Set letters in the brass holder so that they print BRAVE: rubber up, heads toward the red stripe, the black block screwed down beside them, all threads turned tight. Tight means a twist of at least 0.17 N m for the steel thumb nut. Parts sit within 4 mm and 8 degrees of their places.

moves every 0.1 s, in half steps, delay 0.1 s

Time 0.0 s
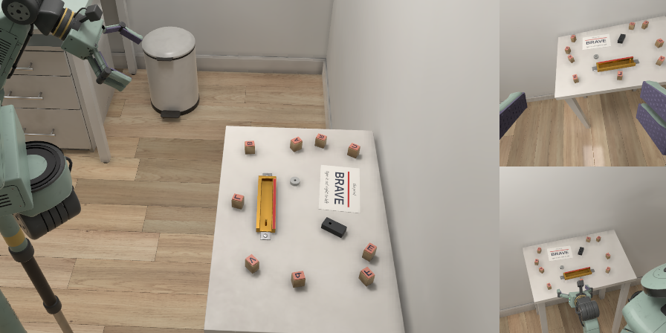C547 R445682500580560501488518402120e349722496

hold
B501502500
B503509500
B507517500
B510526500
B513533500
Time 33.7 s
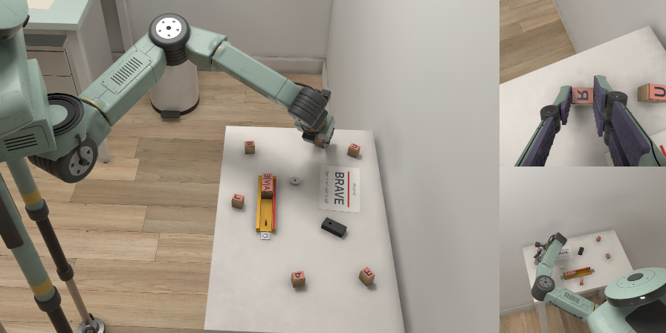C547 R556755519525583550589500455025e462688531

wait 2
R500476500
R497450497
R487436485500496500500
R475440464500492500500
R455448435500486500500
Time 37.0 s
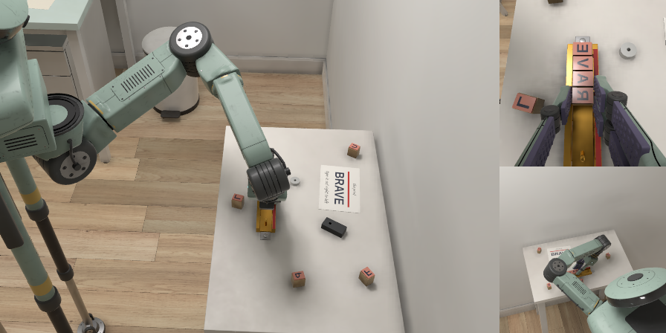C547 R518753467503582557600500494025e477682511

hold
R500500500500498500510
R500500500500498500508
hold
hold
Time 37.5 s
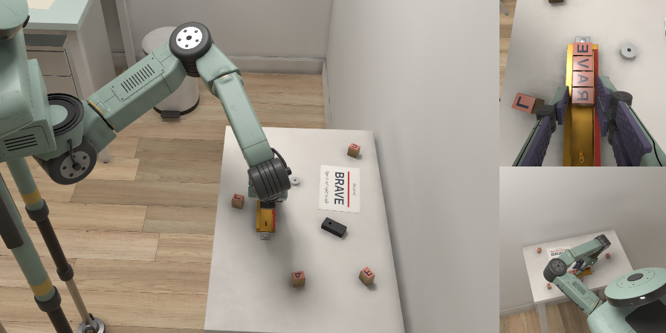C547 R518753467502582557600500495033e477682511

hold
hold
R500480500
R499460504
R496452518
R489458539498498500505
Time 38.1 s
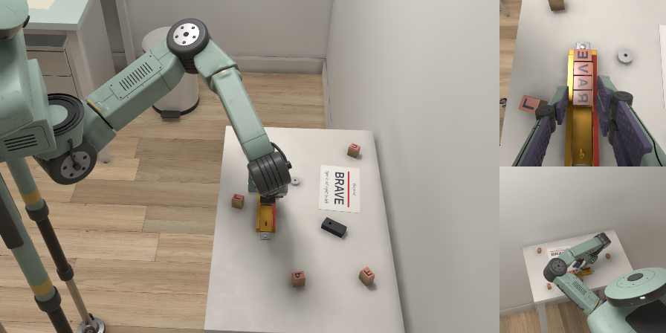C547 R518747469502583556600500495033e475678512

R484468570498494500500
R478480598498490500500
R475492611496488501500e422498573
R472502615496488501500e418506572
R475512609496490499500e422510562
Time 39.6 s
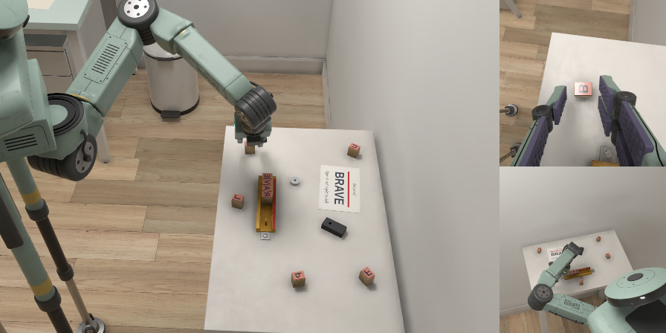C547 R509748510496585552600500508038e445679538

R501532515
R499528512
R498522508
R499512506
hold
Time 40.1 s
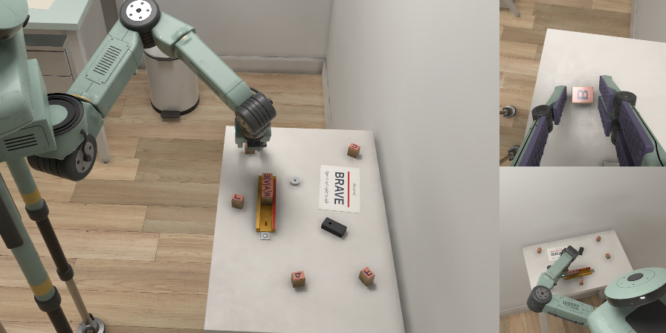C547 R509755513496585552600500508038e445682539

hold
R500500500500500500484
hold
hold
hold
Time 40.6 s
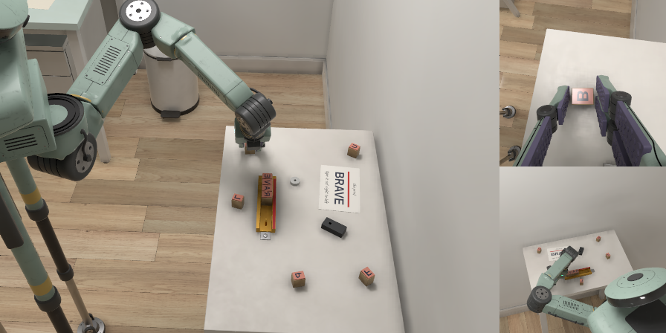C547 R509755513496585552600500508026e445682539

hold
hold
R500500500500500500496
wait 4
R500476498
R501452496
R504438480
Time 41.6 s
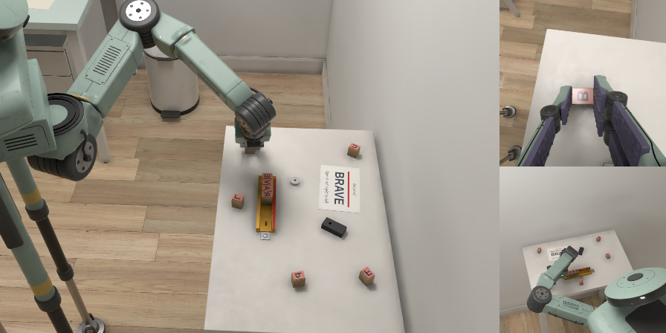C547 R509752513496585552600500508025e444679538

R508442457500502500500
R516452420500506500500
R520466392500508500500
R522480374502510502500
R523490370500510502500e590500430
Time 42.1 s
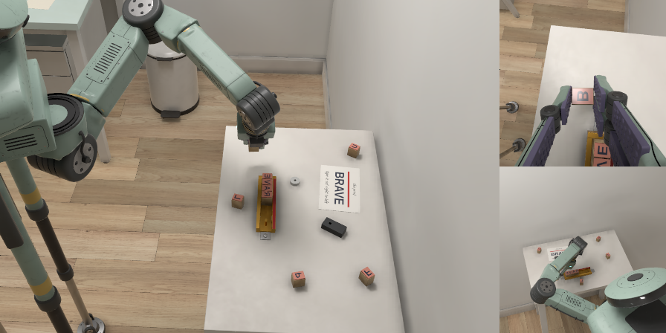C547 R512739495499585553600500503025e456673528

R524502368500510500500e589508426
R524514376498508500500
R519528398498508500500
R514540427498506500500
R507548461
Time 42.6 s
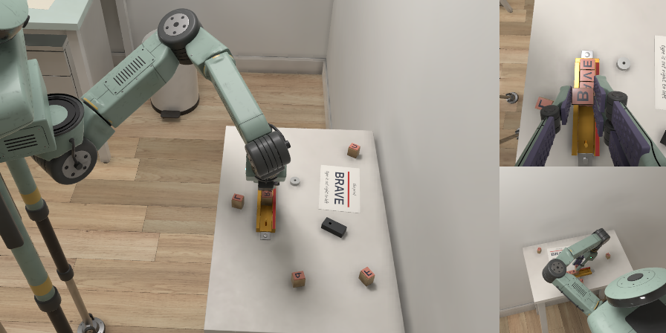C547 R518742464502585553600500496025e476677510

R503546488
R500528500
hold
hold
R500500502
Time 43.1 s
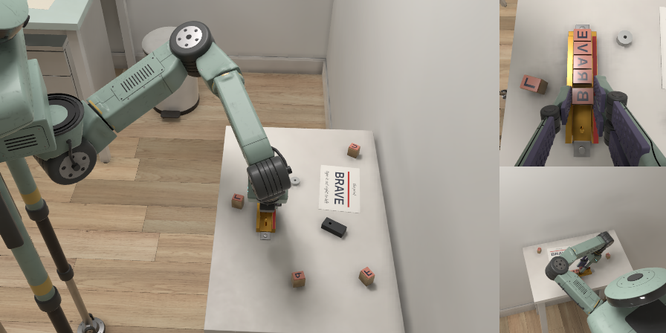C547 R518750461503585552600500495025e478680509

hold
hold
R500502502
R499506504
R499508504
R499510504
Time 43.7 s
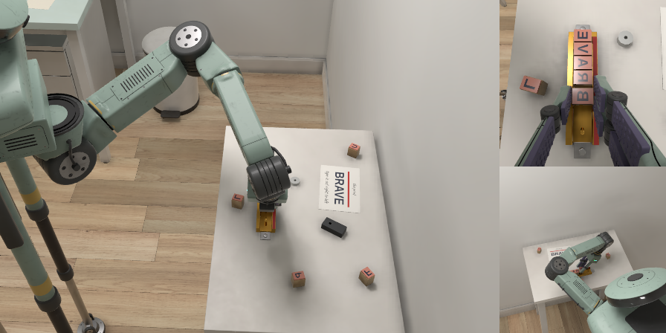C547 R518751462503585552600500495025e478680509

R500512502
R502512502
R502510502
R501506504
hold
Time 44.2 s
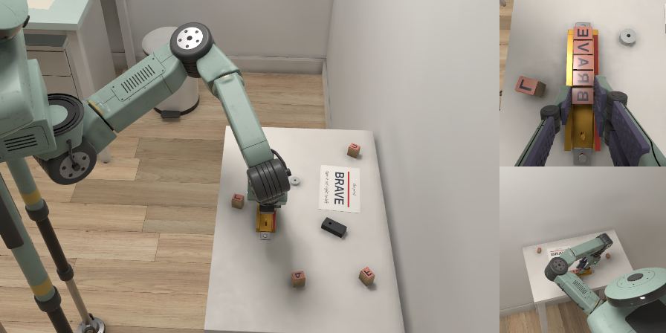C547 R518753462502585552600500495025e478681510

R500500502
hold
hold
R500500500500500500510
R500500500500500500508
hold
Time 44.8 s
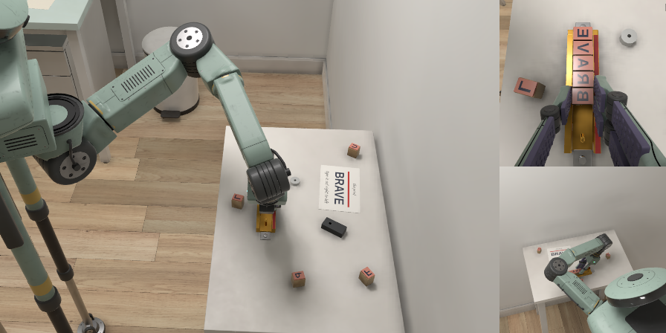C547 R518753463503585552600500495027e478681510

hold
hold
hold
R500478500
R502458500500502500500
R511454496498514508500
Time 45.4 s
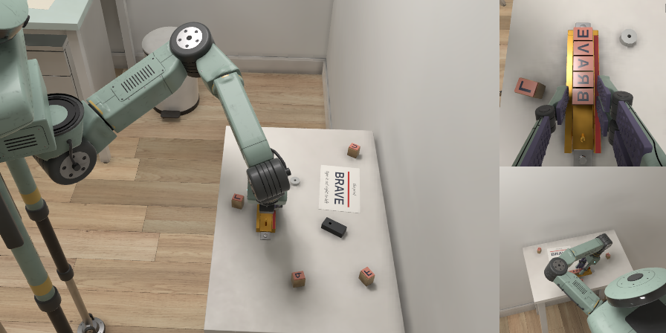C547 R518751463503585552600500495033e477679510

R520466494494526517505
R533476489488544526500
R542484487485558531500
R544490485482568533500
R545494483482572533500e511532505
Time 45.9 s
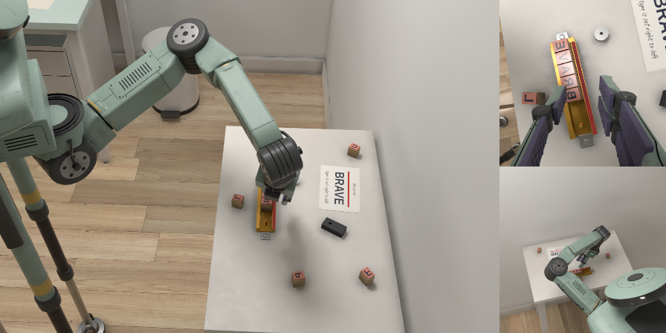C547 R525743460502590543590517460038e477681511

R547496484481574531500
R547500484482574527500
R546502486481574522500
R544502485481574520500
R546504486482574518500
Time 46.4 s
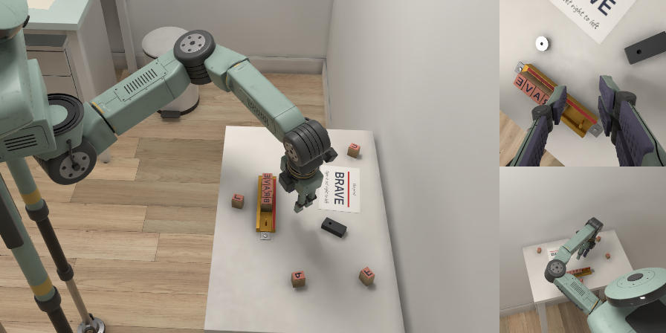C547 R537743456501597526541523412038e480689511

R547508484482576516500
R547510484481576512500
R547510482480576508500
R549516484480572506500
R549520484483568504500
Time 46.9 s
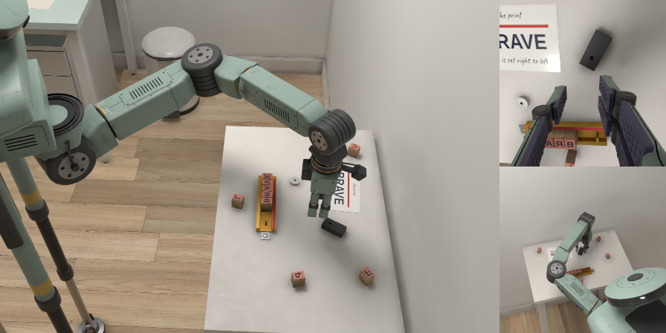C547 R550745452500600508473508404038e484696508

R538524486487550501500
R527522490494530499500
R515514495496514499500
R505504497
hold
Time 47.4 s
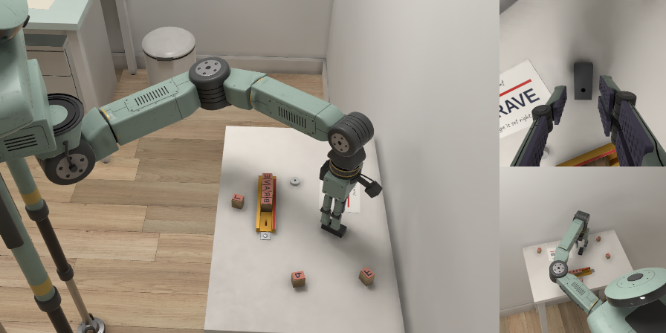C547 R557750449500600500444500417038e487701505

hold
R500514500
R500526498
R500532498
R500528500
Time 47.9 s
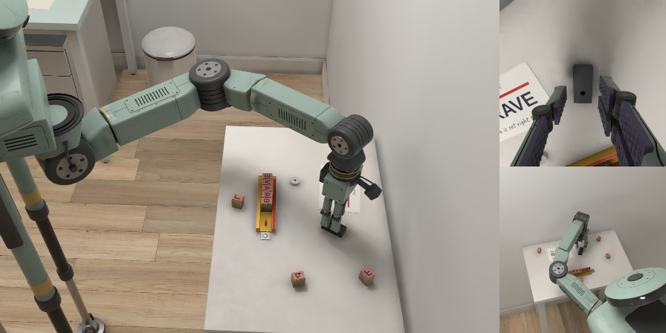C547 R557753449500600500444500417038e487703505

R500522500
R500512500
hold
R500502500
R500502500500502500483
